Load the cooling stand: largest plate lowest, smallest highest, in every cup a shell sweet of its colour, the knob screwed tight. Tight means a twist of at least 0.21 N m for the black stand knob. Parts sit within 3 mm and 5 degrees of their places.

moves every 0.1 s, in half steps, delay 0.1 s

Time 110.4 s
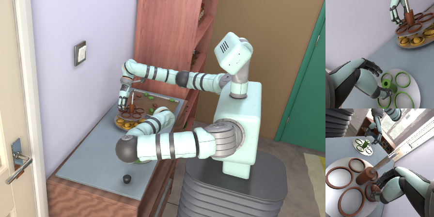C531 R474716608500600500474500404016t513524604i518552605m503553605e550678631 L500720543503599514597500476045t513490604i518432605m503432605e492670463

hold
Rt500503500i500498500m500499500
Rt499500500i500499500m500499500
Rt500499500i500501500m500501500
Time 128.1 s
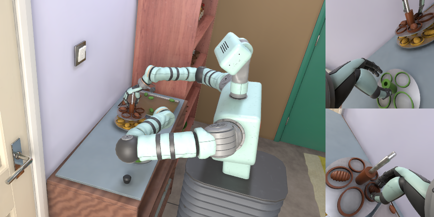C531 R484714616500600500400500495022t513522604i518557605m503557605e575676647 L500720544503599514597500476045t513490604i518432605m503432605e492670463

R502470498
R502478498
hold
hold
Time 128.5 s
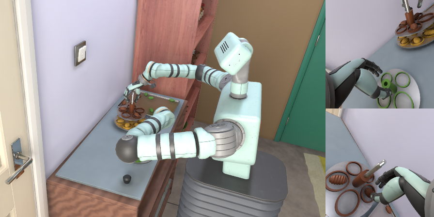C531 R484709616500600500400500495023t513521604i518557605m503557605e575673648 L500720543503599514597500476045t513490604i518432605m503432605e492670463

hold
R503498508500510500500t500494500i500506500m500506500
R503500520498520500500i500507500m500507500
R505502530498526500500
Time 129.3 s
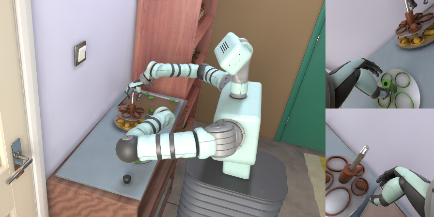C531 R485711626499600497403500524036t512516604i518564605m503564605e577672649 L500720544503599514597500476045t513490604i518432605m503432605e492670463

R506504538498536500500
R506504538498536500500
R508504537498536502500
R508502539498538502500
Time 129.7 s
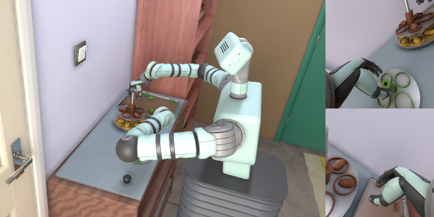C531 R486712635498600495413500550036t512515604i518564605m503564605e578672649 L500720544503599514597500476045t513490604i518432605m503432605e492670463

R506502540498538502500
R506504538498536502500
R506504538498536502500
R506504538500536502500
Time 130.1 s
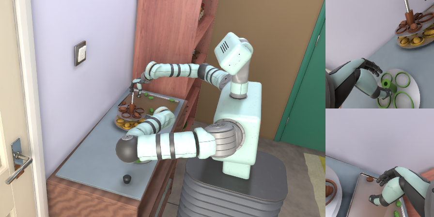C531 R487714645494600494433500575036t512515604i518564605m503564605e579672649 L500720544503599514597500476045t513490604i518432605m503432605e492670463

R506504538500536502500
R508504537498538502500
R508504537498536502500
R506504538500536502500
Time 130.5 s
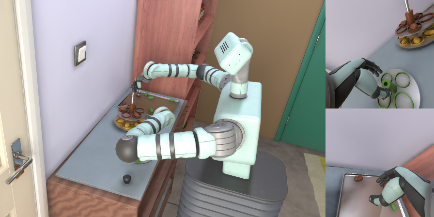C531 R488716653491599495454500589036t512515604i518564605m503564605e577672649 L500720544503599514597500476045t513490604i518432605m503432605e492670463

R506504538500538502500
R506502538501536504500
R506502538501536504500
R506504538500536502500
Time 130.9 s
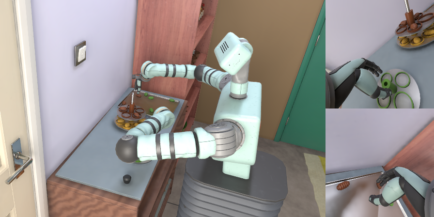C531 R489717663487599498483500599036t512515604i518564605m503564605e574674648 L500720544503599514597500476045t513490604i518432605m503432605e492670463

R506506538500536502500
R506508538501538504500
R508510537503538504500
R508514537503536504500
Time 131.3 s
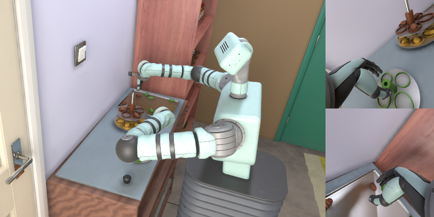C531 R490720671485599501508501600036t512515604i518564605m503564605e571675646 L500720544503599514597500476045t513490604i518432605m503432605e492670463

R506518536501534504500
R504524528500528502500
R505526519502522502500
R504520510502512502500
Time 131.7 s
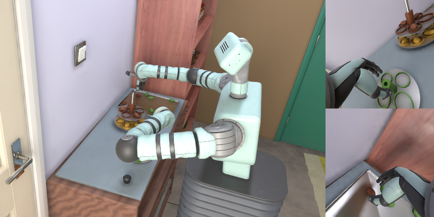C531 R491725678484599504531501595036t512515604i518564605m503564605e566677643 L500720544503599514597500476045t513490604i518432605m503432605e492670463

R502514502502504500500
R502506500
hold
hold
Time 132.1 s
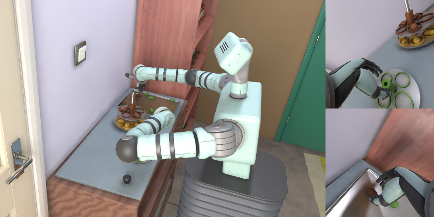C531 R491729680484599506535500594036t512515604i518564605m503564605e564679641 L500720544503599514597500476045t513490604i518432605m503432605e492670463

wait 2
R504508497t500505500i500495500m500495500
R504520497
R501520496500498502500i500495500m500495500
R501514496t500504500i500495500m500495500
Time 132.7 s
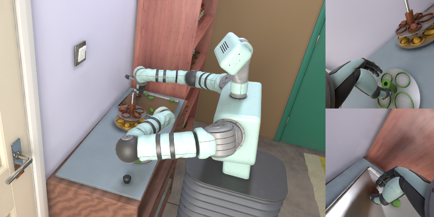C531 R491732680484599506535500594028t513519604i518560605m503560605e564680641 L500720544503599514597500476045t513490604i518432605m503432605e492670463

R502508498t500503500i500495500m500495500
Rt500503500i500495500m500495500
Rt500503500i500495500m500495500
Rt500504500i500495500m500495500
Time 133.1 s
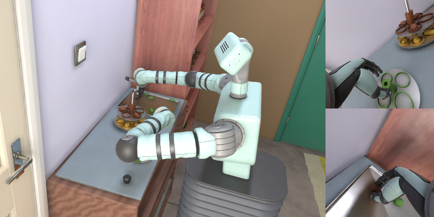C531 R491734680483598506534500594020t513522604i518554605m503555605e564681640 L500720543503599514597500476045t513490604i518432605m503432605e492670463

R502490498t500499500i500499500m500497500
R502482498t500503499i500497499m500500499
R502468498t501507498i499496498m500499499
R501460496m500500499
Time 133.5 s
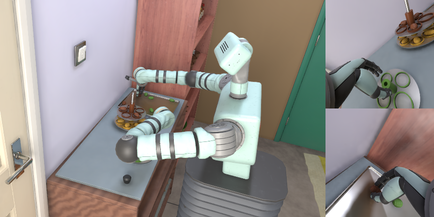C531 R491731680483598506534500594018t513522604i518552605m503553605e564680641 L500720544503599514597500476045t513490604i518432605m503432605e492670463

R503470495t501508499m500498500
Ri500496499m500497499
hold
hold
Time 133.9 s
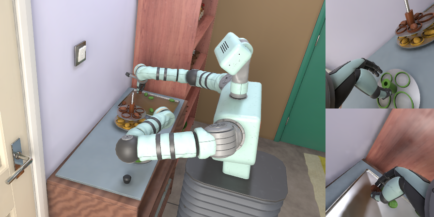C531 R491727680483598506534500594016t513524605i518552605m503553605e565679642 L500720543503599514597500476045t513490604i518432605m503432605e492670463

R501482492500496498500
R503468483500492498500
R504460461500484498500
R505462439497474496500
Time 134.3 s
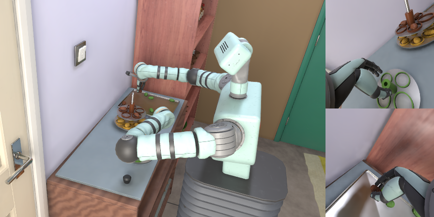C531 R491723677484599505530500595016t513524605i518552605m503553605e566678643 L500720544503599514597500476045t513490604i518432605m503432605e492670463

R507468426499468494500
R506474422499466494500
R506480420499466494500
R506482418499466494500
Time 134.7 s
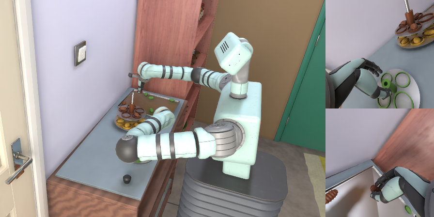C531 R492717659487599501503499600016t513524605i518552605m503553605e572676646 L500720543503599514597500476045t513490604i518432605m503432605e492670463

R506482418499466494500
R506482418499464494500
R506484420499466494500t500506498
R504484424499468494500
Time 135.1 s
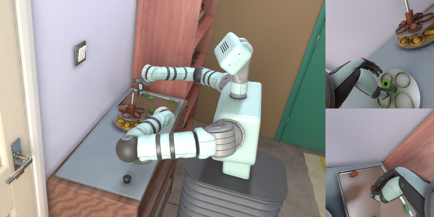C531 R493714642492600499478499597016t513524605i518552605m503553605e573676646 L500720543503599514597500476045t513490604i518432605m503432605e492670463

R503484431501470494500
R504484433501470496500
R505486428501468496500
R506486422501468494500
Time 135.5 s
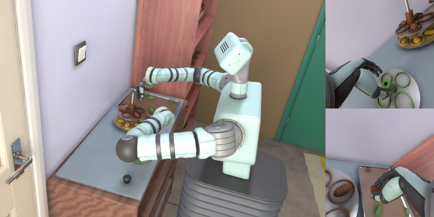C531 R494712629495600498458499591016t513523604i518552605m503553605e571676646 L500720544503599514597500476045t513490604i518432605m503432605e492670463

R506490422501468494500
R504498424501468496500
R505510441502474498500
R504520459502482498500
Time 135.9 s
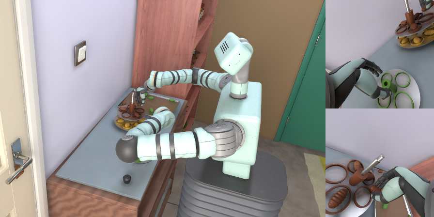C531 R495712612499600500436500577016t513523604i518552605m503553605e566678643 L500720543503599514597500476045t513490604i518432605m503432605e492670463

R503520477500490498500
R502514490
hold
hold
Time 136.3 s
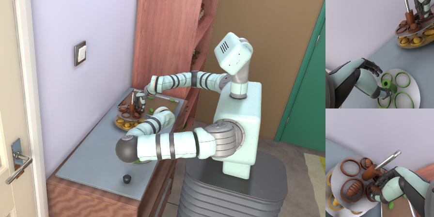C531 R495716609500600500433500574016t513523604i518552605m503553605e566680642 L500720543503599514597500476045t513490604i518432605m503432605e492670463

hold
Rt500503500i500498500m500499500
Rt501500500i500499500m500499500
Rt500499500i500501500m500501500
Rt500499500i500502500m500502500
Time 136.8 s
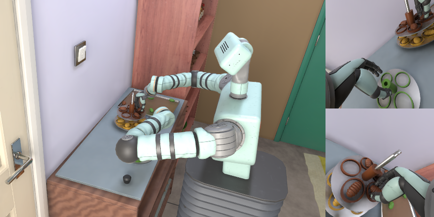C531 R495716609500600500433500574018t513522605i518552606m503553605e566680642 L500720543503599514597500476045t513490604i518432605m503432605e492670463

R502498498t500499500i500502500
Rm500502500
Ri500503500m500502500
Rt500501500m500502500
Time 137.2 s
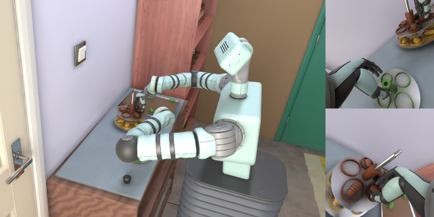C531 R495716609500600500433500574021t513521605i518555605m503556605e566680642 L500720543503599514597500476045t513490604i518432605m503432605e492670463

R502494498
R502488500i500502500
R502482500
R502474498t500499500
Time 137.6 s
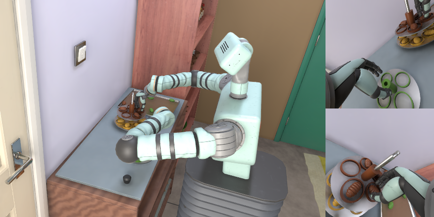C531 R495714609500600500433500574022t513522605i518557605m503557605e566679642 L500720543503599514597500476045t513490604i518432605m503432605e492670463

R502470498
R502470498
R502478498
hold
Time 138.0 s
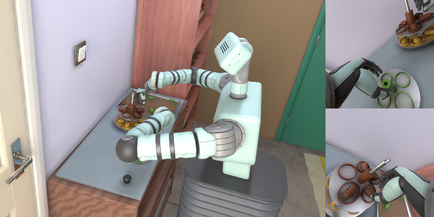C531 R495709609500600500433500574023t513521605i518557605m503557605e565677643 L500720543503599514597500476045t513490604i518432605m503432605e492670463

hold
R502496498
hold
R496496511500504500500t500505500i500495500m500495500
R487498532500510500500
R476500554500516500500t500505500i500495500m500495500
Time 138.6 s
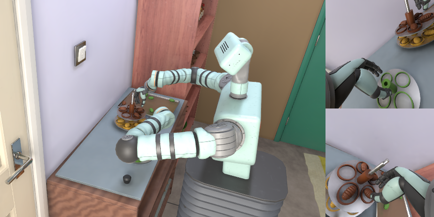C531 R494709610500600499434501575022t513522605i518556605m503556605e565676643 L500720543503599514597500476045t513490604i518432605m503432605e492670463

R465504574500524502500t500505500i500495500m500494500
R458510581502526502500t500505500i500495500
R458514579502526500500t500503500i500498500m500499500
R459518575500526500500t501510497i499493498m500496499
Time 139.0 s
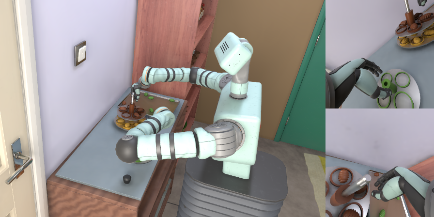C531 R487711625500600500447501585009t513528605i518550606m503549606e564676642 L500720543503599514597500476045t513490604i518432605m503432605e492670463

R458522571500524502500t500502500i500499500m500499500
R458530571502524502500t500507497i500495498m500497498
R456540572502524502500t499497501i500502501m500501500
R463544560502520502500
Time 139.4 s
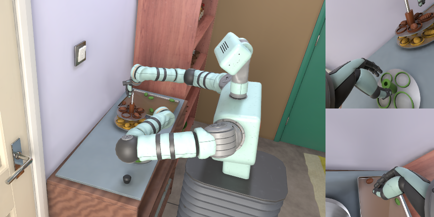C531 R478716642501600499463501593000t513534604i518546605m503547605e559677639 L500720543503599514597500476045t513490604i518432605m503432605e492670463

R476544540502514502500
R487536522503508504500i500501500
R495524507
R500512500
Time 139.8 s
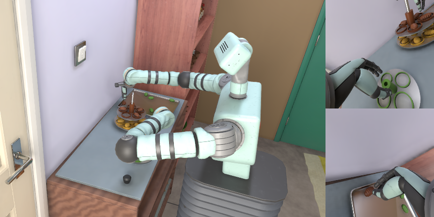C531 R471727652500600500474501597004t513531604i517548605m503548605e553680633 L500720543503599514597500476045t513490604i518432605m503432605e492670463

hold
hold
hold
R502500498
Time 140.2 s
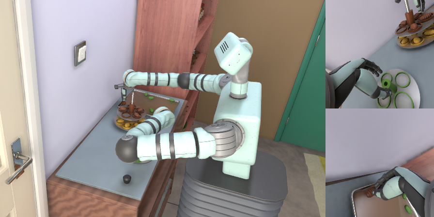C531 R471728652500600500474500597004t512531604i517548605m503548605e553681633 L500720543503599514597500476045t513490604i518432605m503432605e492670463

R502504498
R502506498
R502508498
hold
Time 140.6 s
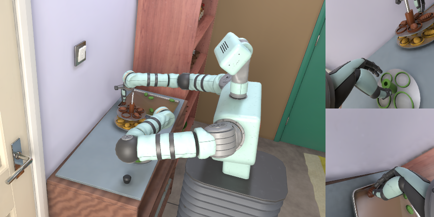C531 R471730653500600500474500597004t512531604i517548605m503548605e553681633 L500720543503599514597500476045t513490604i518432605m503432605e492670463

R504500499
R508500497
R516500496
R519500495
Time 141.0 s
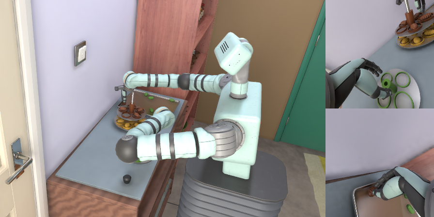C531 R472731652500600500474500597004t513531604i517548605m503547605e553682633 L500720543503599514597500476045t513490604i518432605m503432605e492670463

R521500495
R519500495m501500501
R516500496
hold
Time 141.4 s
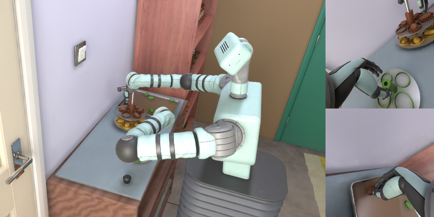C531 R475731652499600500474500597004t513531604i518548605m504547605e557683635 L500720543503599514597500476045t513490604i518432605m503432605e492670463

R506500497500502498500i500499500m500501501
hold
hold
Ri500498500
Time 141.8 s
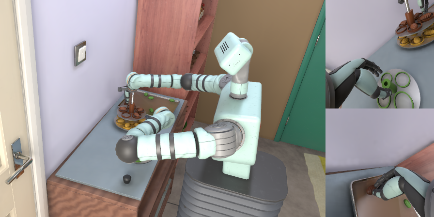C531 R476731651500600500475500597004t512531604i518549606m504547606e557683635 L500720543503599514597500476045t513490604i518432605m503432605e492670463

Rm499501500
Rt500495500i500503500m499507500
R502498500t500489500i500511499m499514499
R502492498t500484500i500519499m500516500
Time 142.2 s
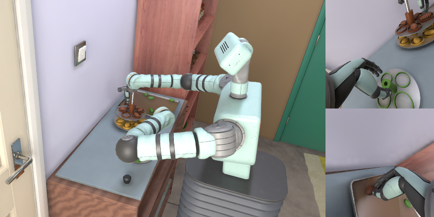C531 R476731651500600500475500597008t512529604i518549606m503551606e557683635 L500720543503599514597500476045t513490604i518432605m503432605e492670463

R502486498i500516499m500511500
R502482498i500507500
R502482498t500497500
R502486498500490500500
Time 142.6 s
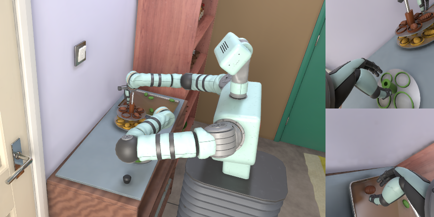C531 R476729651500600500475500597037t512515604i518565605m503564605e557682635 L500720543503599514597500476045t513490604i518432605m503432605e492670463

R502492498500472500500
R504498497500454500500e530490524
R504498497500436502500
R502496498498424502500
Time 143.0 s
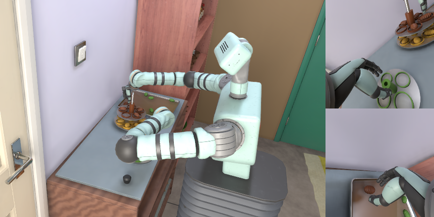C531 R476728651501600500451500587037t512515604i518564605m503564605e561681639 L500720543503599514597500476045t513490604i518432605m503432605e492670463

R502496498498420500500
R501494496500418502500
R501494496500418502500
R502494498498428502500
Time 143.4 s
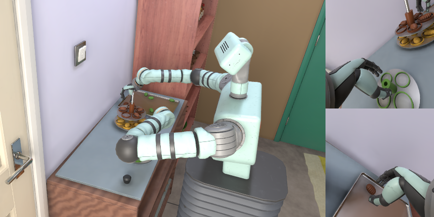C531 R476728651501600501410500543037t512515604i518564605m503564605e571678645 L500720544503599514597500476045t513490604i518432605m503432605e492670463

R502496500498446502500
R502496498498466502500
R501496496500484500500
R502496498500496500500
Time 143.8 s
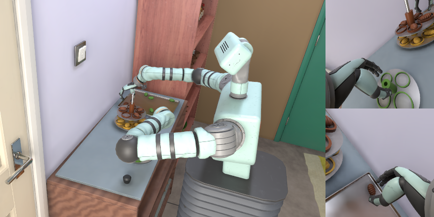C531 R476728651500600500400500509037t512515604i518564605m503564605e573678646 L500720544503599514597500476045t513490604i518432605m503432605e492670463

hold
hold
R502496498500508500500
R499496496500516500500
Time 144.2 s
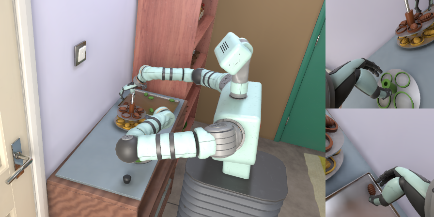C531 R476728651500600500400500510037t512515604i518564605m503564605e573678646 L500720544503599514597500476045t513490604i518432605m503432605e492670463

R499496496502522500500
R499496496502528500500
R499496496500532500500
R498498498500532500500
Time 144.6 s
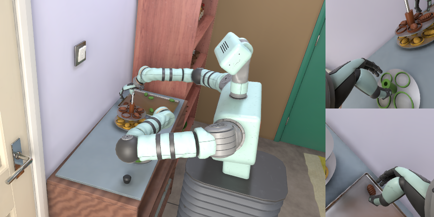C531 R475728651500600500405500531037t512515604i518564605m503564605e572678645 L500720543503599514597500476045t513490604i518432605m503432605e492670463

R498498498500530500500
R499496496500528500500
R499496496502524500500
R499496496502518500500
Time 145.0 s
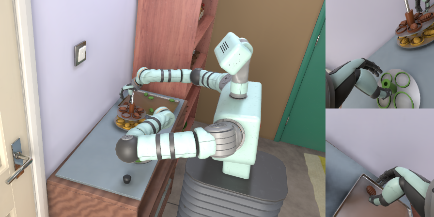C531 R475728651500600500414500550037t512515604i518564605m503564605e570678644 L500720544503599514597500476045t513490604i518432605m503432605e492670463

R501496496500512500500
R502496498500506500500
hold
hold
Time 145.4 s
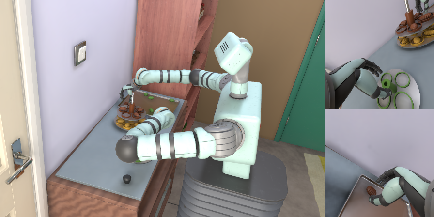C531 R475728651500600500417500555037t512515604i518564605m503564605e569679644 L500720544503599514597500476045t513490604i518432605m503432605e492670463

R502510498t500503500i500498500m500497500e495500497
R502522498500502500500t500506500i500495500m500495500
R502520498m500495500
R502516498t500505500i500496500m500495500
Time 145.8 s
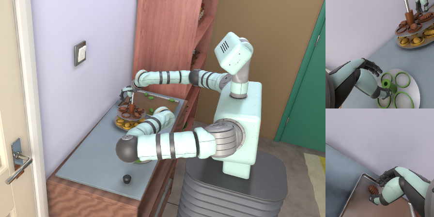C531 R475732651500600500417500556029t512519604i518560605m503560605e569679643 L500720544503599514597500476045t513490604i518432605m503432605e492670463

R502508498t500504500i500496500m500495500
Rt500504500i500496500m500495500
Rt500504500i500496500m500494500
R502494498t500504500i500496500m500494500
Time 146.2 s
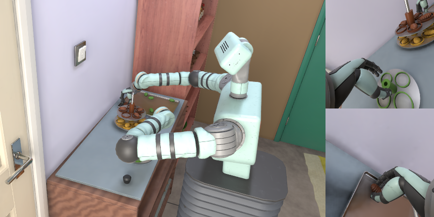C531 R475734651500600500417500556021t513523605i518556605m503555606e569680643 L500720544503599514597500476045t513490604i518432605m503432605e492670463

R502490498t500499500i500496500m500499500
R502482498i500495500
R502468498t500504499i500499500m501497499
R502460498t501510498i500498499m501495499
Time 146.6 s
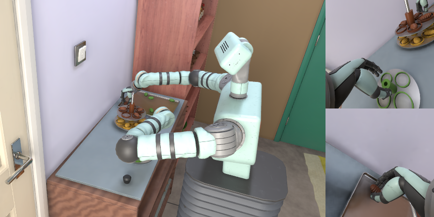C531 R475732651500600500417500556019t512521605i518553606m503553606e569680643 L500720544503599514597500476045t513490604i518432605m503432605e492670463

R501470496t501509498i500500499m500496499
Ri500498499
hold
Rt500506499
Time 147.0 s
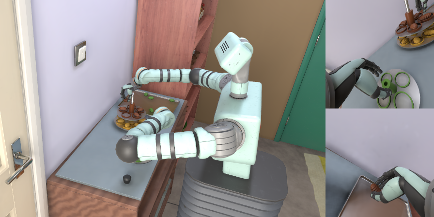C531 R475727650500600500417500556017t513524604i518554605m503553606e569677644 L500720543503599514597500476045t513490604i518432605m503432605e492670463

R502494498
R501478496i499496499
R500460490500498500500
R495444468
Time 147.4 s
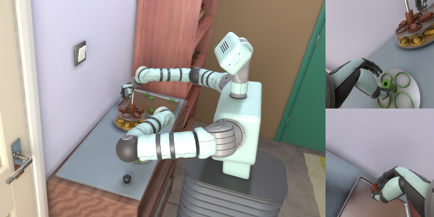C531 R474724650500600500417500555017t513524605i518554605m503552606e569676645 L500720544503599514597500476045t513490604i518432605m503432605e492670463

R492436447500498498500
R487446431500496498500m501496498
R486464423t499507498
R486476421500496500500
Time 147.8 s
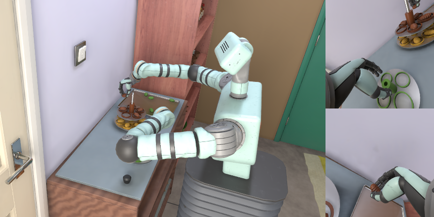C531 R471713636500600500416500554017t513524605i517554605m503552606e564673643 L500720543503599514597500476045t513490604i518432605m503432605e492670463

R486484423t499508498
R487486417500496500500
R488484411500496500500
R493486414500496500500t500508498
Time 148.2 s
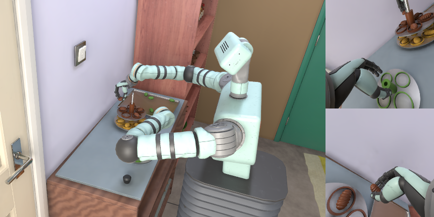C531 R468711621500600500414500552017t513524605i517554605m504552606e558673640 L500720544503599514597500476045t513490604i518432605m503432605e492670463

R502488423500496500500
R514488431500496500500
R525492437500496500500
R540500445498496500500
